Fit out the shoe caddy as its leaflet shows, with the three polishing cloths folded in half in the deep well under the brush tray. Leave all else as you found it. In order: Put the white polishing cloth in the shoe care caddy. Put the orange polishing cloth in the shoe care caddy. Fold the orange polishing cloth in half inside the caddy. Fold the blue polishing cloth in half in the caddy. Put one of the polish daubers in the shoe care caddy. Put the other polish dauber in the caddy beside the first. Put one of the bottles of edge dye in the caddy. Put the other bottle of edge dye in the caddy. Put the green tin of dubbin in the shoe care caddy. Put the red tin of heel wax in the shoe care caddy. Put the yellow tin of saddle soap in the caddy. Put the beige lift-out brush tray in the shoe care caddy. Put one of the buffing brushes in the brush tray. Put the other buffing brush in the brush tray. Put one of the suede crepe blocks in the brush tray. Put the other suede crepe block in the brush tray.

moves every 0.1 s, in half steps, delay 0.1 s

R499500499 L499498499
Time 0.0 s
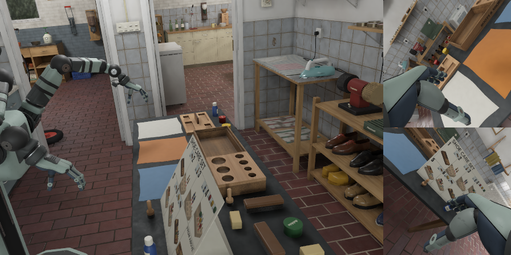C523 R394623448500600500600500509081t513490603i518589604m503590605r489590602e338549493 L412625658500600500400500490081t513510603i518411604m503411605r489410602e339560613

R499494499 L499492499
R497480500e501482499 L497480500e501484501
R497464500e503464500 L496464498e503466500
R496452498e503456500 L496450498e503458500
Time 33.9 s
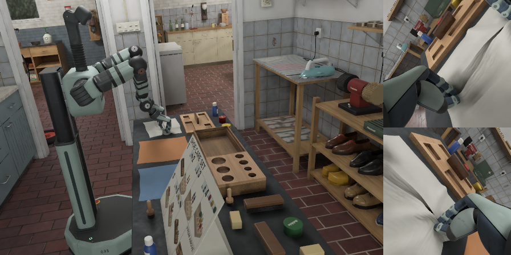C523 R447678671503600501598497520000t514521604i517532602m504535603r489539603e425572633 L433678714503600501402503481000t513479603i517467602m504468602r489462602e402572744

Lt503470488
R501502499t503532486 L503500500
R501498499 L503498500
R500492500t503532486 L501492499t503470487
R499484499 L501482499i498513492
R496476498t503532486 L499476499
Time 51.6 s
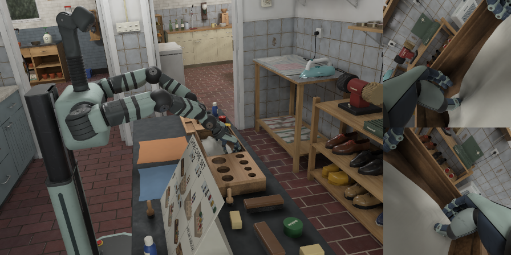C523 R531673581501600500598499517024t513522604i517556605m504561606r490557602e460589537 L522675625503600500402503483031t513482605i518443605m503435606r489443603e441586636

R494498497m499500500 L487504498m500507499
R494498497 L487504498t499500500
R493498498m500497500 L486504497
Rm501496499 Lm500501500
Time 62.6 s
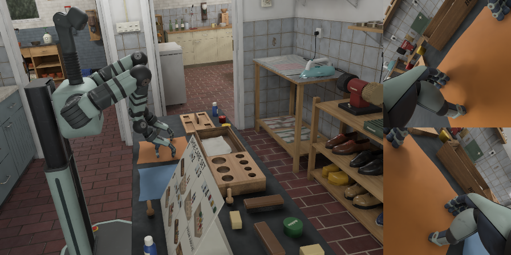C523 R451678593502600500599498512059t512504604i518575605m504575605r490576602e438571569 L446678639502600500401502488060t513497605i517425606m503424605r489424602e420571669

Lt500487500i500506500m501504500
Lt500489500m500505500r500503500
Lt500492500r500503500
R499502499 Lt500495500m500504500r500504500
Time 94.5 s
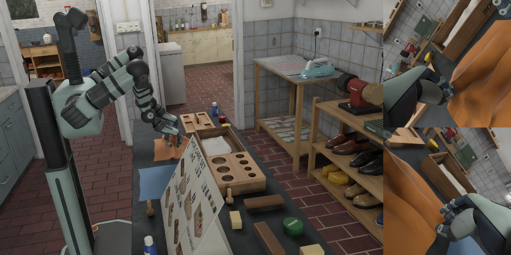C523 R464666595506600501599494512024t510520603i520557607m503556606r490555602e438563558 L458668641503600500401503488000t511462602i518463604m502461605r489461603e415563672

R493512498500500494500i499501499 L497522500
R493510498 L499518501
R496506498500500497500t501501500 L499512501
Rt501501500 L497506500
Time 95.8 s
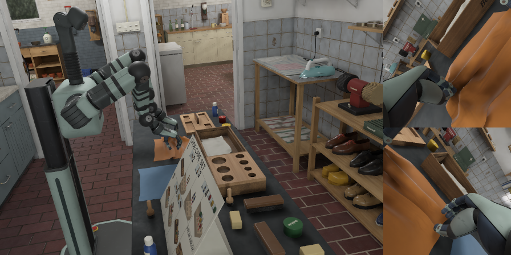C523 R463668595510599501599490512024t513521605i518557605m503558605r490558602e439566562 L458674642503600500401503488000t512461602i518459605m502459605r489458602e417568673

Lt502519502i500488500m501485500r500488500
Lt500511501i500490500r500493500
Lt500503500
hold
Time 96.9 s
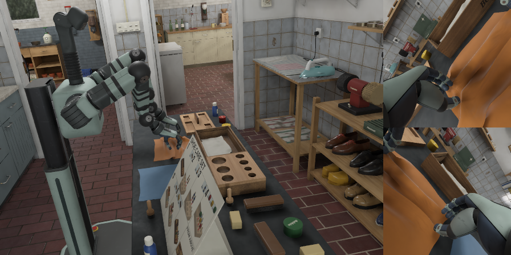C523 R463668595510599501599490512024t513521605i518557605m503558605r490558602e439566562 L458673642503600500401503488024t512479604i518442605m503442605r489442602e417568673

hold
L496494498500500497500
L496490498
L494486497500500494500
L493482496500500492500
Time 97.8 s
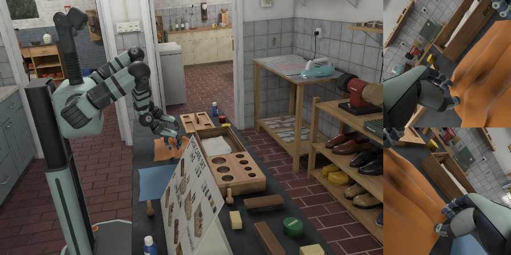C523 R463668595510599501599490512024t513521605i518557605m503558605r490558602e439566562 L457669641511599501401511488024t512479604i518442605m503442605r489442602e416565671

L497498500
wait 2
L499498499 B495500500
B482502501
R496498498 B470503502
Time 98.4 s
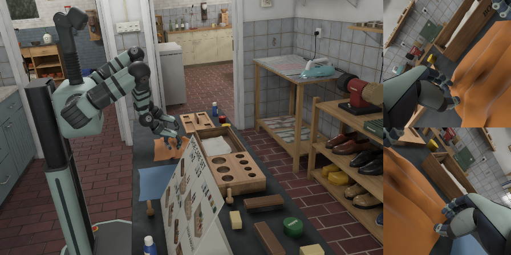C523 R463668595510599501599490512024t513521605i518557605m503558605r490558602e438566562 L457669641511599501401511488024t512479604i518442605m503442605r489442602e416564671

B466503503
B474502502
hold
hold
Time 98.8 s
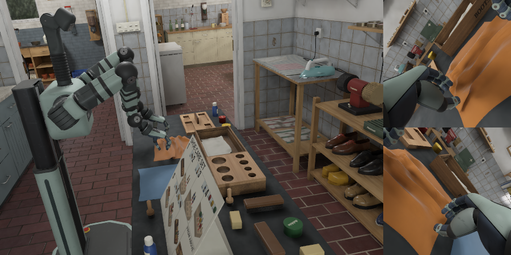C523 R448667594511599501599489513024t513521605i518557605m503558605r490558602e425565561 L442667640511599501401512488024t512479604i518442605m503442605r489442602e402564670

hold
hold
hold
hold
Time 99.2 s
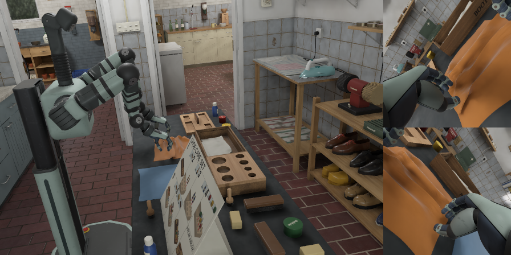C523 R451669595509600501599491512024t513521605i518557605m503558605r490558602e426566561 L445669641510600501401510488024t512479604i518442605m503442605r489442602e403565670

hold
hold
hold
hold
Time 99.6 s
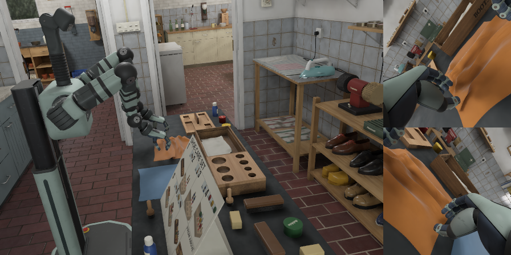C523 R449668595510599501599490513024t513521605i518557605m503558605r490558602e426566561 L444668640511599501401511488024t512479604i518442605m503442605r489442602e402564670

Rt500497499i500503500m500502500r500503500 Lt500502500i500498500m500498500r500497500
R497500497t500494499i500507500m500506500r500506500 L496500498t500506500i500494500m500494500r500494500
R499502496t500491500i500510500m500509500r500509500 L499502499t500509500i500491500m500491500r500491500
R500504497501500499500t500489500i500511500m500511500r500511500 L501504499t500511500i500489500m500489500r500489500
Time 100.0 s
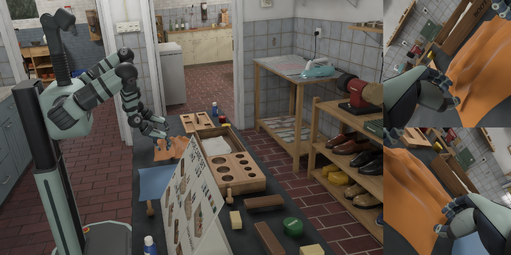C523 R449669594510599501599490513028t513519604i518560605m503560605r490560602e426566561 L444669640511599501401511488028t512481604i518440605m503440605r489440602e403565670

R500506497t500488500i500511500m500511500r500511500 L501506499500500497500t500512500i500489500m500489500r500489500
R500506497500500497500t500490500i500509500m500509500r500510500 L500506500t500510500i500491500m500491500r500490500
R499504496r500506500 L500504500
R499504496 L500502500
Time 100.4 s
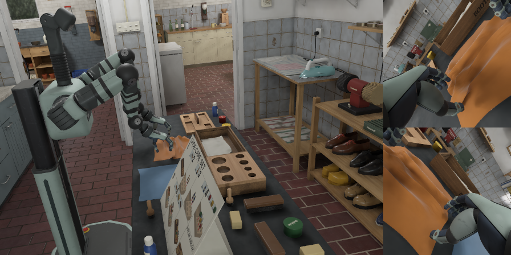C523 R450670594511599501599489512054t513506604i518573605m503573605r490573602e426567561 L444670640512599501401512488054t512493605i518427606m503427605r489427603e403566670

R500504494 L500504497
R502504496 L500504497501500499500
R502504496501500499500 L500504497
R500506497 L500504500500500497500
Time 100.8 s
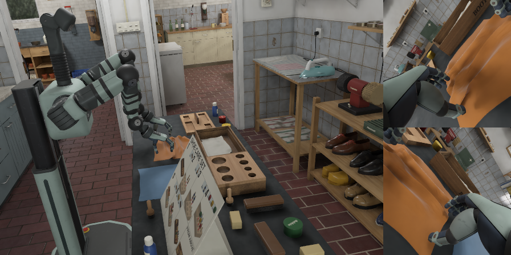C523 R450671593512599501599488513059t513503604i518575605m503575605r489576602e427568561 L445671640512599502402512488059t512497604i518425606m503425605r489424603e404567670

R499506496500502497500 L500506500
R500504497 L499506499
R500504497 L500504497
R499504496 L501504499
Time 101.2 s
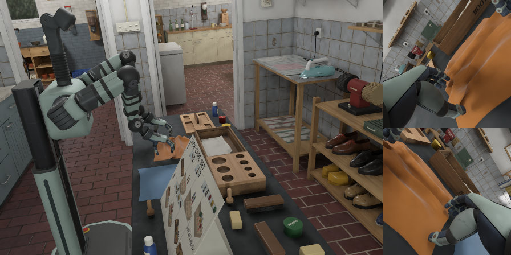C523 R451673592513599501598487512059t513503604i518575605m503575605r489576602e427569562 L445673641513599502402513488059t512497604i518425606m503425605r489424603e405568670

R499506496 L499506499
R500508497 L499506499
R499508499 L499508499
R497508500 L499510499
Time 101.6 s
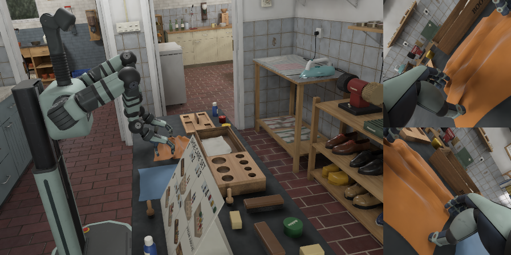C523 R451674592513599501598487512059t513503604i518575605m503575605r489576602e428571562 L446674640513599502402513488059t512497604i518425606m503425605r489424603e405570670

R497510500 L497510500
R497510500 L497510500
R497506500 L499508499
R499504499 L499504499
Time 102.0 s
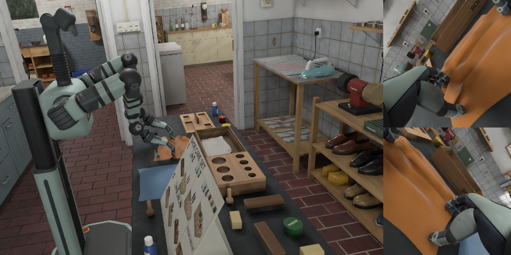C523 R451676592513599501598487512059t513503604i518575605m503575605r489576602e428573563 L446676641513599502402513488059t512497604i518425606m503425605r489424603e406572669

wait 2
L499502499
Lt501501500
hold
R496502498 L496500498500500497500
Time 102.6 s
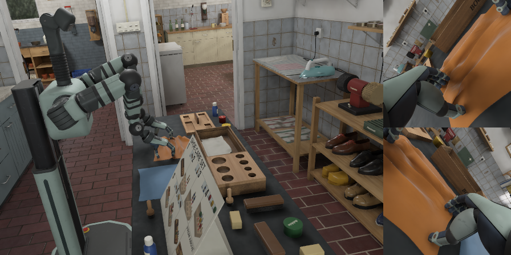C523 R451677592513599502598487512059t513503604i518575605m503575605r489576602e428573563 L446677641513599502402513488059t512497604i518425606m503425605r489424603e406572669

R493502498 L493500498
R489502497t500499500 L487502498
R483500497 L483502497
R480502497 L480502497t501504500
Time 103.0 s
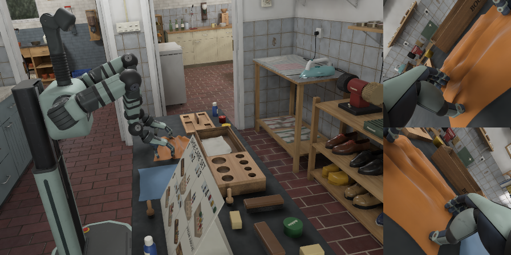C523 R450677592513599502598487512057t513506604i518575605m503575605r489576602e428573563 L444677641514599502402514488056t513493605i518425606m503425605r489424603e407572669

R480500497t500495500 L477502497t501506500
R477500497 L476502498t501507500
R477502497t499494500 L477502497t501508500
R479502498t499494500 L477502497t500509500
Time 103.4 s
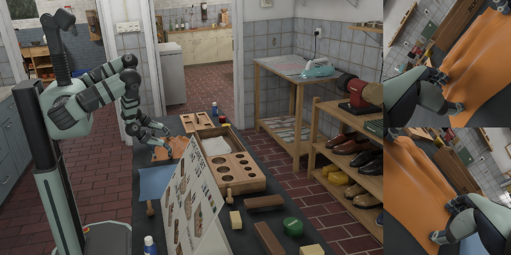C523 R447677591513599502598487512057t513505605i518575605m503575605r489576602e427573565 L441677640514599501402514488055t513493605i518425606m503425605r489424603e407572669

R480502497 L477502497t500509499
R479502495 L477502497t500509499
R477502497t500493499 L477502497t500509499
R477502497t500492499 L476502495t499508499
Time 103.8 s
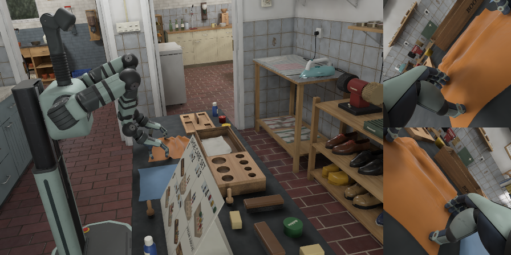C523 R443677591513599502598487512058t512505605i518575605m503575605r489576602e426574568 L437677640514599501402514488059t513496605i518425606m503425605r489424603e407572667

R477502497 L477502497
R480502497 L476502498t499507499
R480502497t500494499 L477502497
R479502498 L477502497
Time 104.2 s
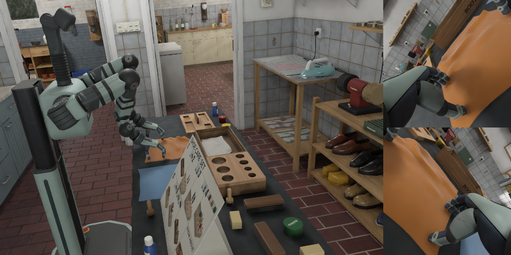C523 R440677590513599502598487512060t512503605i518575605m503575605r489576602e425574571 L434677639514599501402514488060t513498605i518425606m503425605r489424603e408573666

R477502497 L477502497
R479502495 L477502497
R480502497 L477502497t499505499
R479502498 L476502495
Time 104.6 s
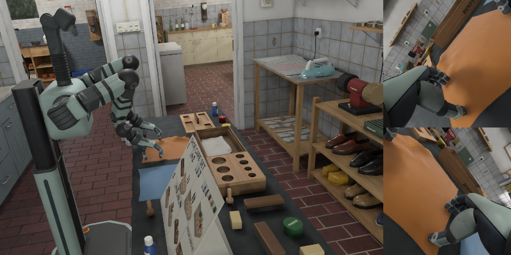C523 R436677590513599502598487512060t513502604i518575605m503575605r489576602e423575575 L430677639514599501402514488061t513498604i518425606m503425605r489424603e409573663

R477502497e495512515 L476502495
R477502497e495514515 L476502498t499505499
R480502497 L477502497
R480502497 L477502497
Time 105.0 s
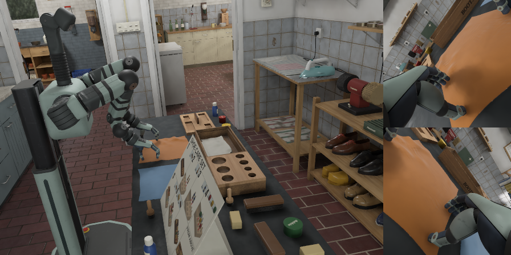C523 R432677589513599502598487512060t513502604i518575605m503575605r489576602e422577578 L426677639514599501402514488060t513498604i518425606m503425605r489424603e411575658

R480502497 L480502497t500505500
R486502497t499495499 L484502498
R489502497 L487502498t500505500
hold
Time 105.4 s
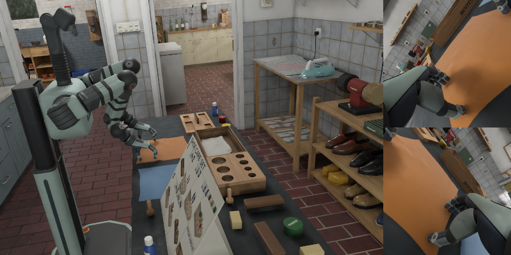C523 R430677589513599502598487512060t513502604i518575605m503575605r489576602e420578582 L423677638514599502402514488059t513497604i518425606m503425605r489424603e412576652

Rt499496500 L493502498
hold
hold
R499498499t499494499i500502500m500502500r500501500 L496498498t499508499i500498500m500498500r500498500
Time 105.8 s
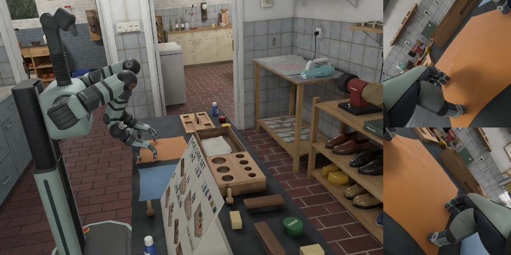C523 R429677589513599502598487512060t513503604i518575605m503575605r489576602e420578582 L423677638514599502402514488059t513496605i518425606m503425605r489424603e412576650

R499494499t499493499r500502500 L496494498
R500488500t499494499 L499488499t499507499m500498500
R503482500t500501500 L501484499t500499500
R507484502t500503501 L508486500500500503500t501496501
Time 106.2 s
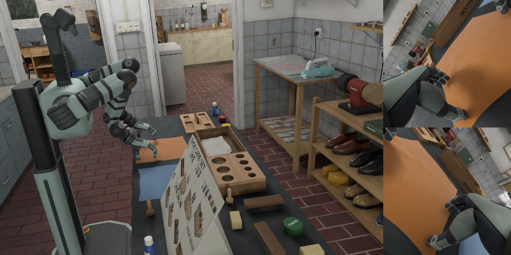C523 R430675589513599501598487512068t512497604i518577605m503577605r489578602e420576582 L423675638514599502402514488068t512504604i518423606m503423605r489422603e412575651

R514488503500498503500t500504501 L514488500t501495501e483482569
R524494508500500506500 L523492501498500504500
R531498509500500506500 L531498501498500507500
R532500511498498507500 L535498499500500508500
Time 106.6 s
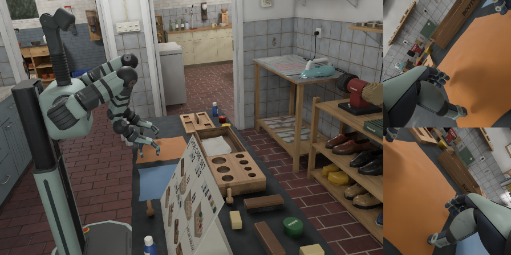C523 R434673590511599501599489512064t512500604i518577605m503577605r489578602e422572574 L427674639511599501401511487064t513500605i518423606m503423605r489422603e408571663

R532500511500498508500 L533498499500500508500
R534500509501500507500 L534498501498500507500
R534500509500500508500 L534498501498500507500
R532500511498498507500 L534500501500500508500
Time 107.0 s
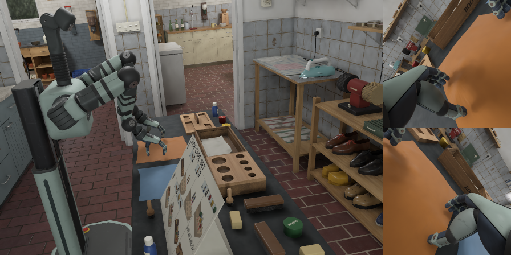C523 R440674592506600501599494513064t512501605i518577605m503577605r489578602e427570563 L434674639505600500401505487064t513499605i518423606m503423605r489422603e404570672

R532500511498498507500 L534500501500500508500
R527502508500500506500 L528502501500498506500
R520504506501500504500e509510478 L521504502500498503500
R511506503 L510506499
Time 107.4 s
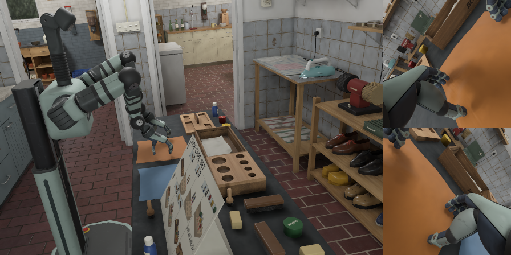C523 R448674595500600500599500513064t512501605i518577605m503577605r489578602e429570557 L442674640499600500401499486064t513499605i518423606m503423605r489422603e403570674

R501508499 L501508499
R497510500 L499510499500500500500
R497510500500500500500 L497510500
R499510499 L497510500
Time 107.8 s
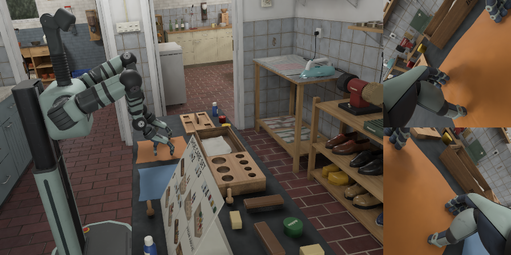C523 R449676596499600500599501514064t512501605i518577605m503577605r489578602e430572556 L443676640499600500401499486064t513499605i518423606m503423605r489422603e404571674

R499510499 L497510500
R497508500 L499508499
R497504500 L499504499
hold
